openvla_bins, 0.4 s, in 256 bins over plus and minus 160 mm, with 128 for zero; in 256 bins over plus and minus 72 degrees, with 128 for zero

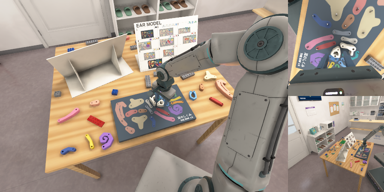R 93 25 761, 0 57 82, -73 -56 39, 47. Base. Head 27 54. Camera 698, 0 -58 -81

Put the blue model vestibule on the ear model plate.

103 72 90 137 125 120 109 128 128 128 128 128
